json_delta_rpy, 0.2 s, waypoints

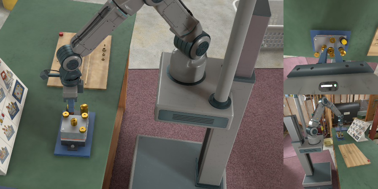R 474 303 151, 0 -1 -100, 20 -98 1, 22. Base. Camera 194 1416 1286, 2 -73 -68, -99 -10 8

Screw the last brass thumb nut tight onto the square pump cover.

{"arm": {"position": {"x": 11.1, "y": 41.7, "z": -4.1}, "rotation": {"roll": 0.0, "pitch": 0.0, "yaw": 9.0}, "grip": 0.00}}
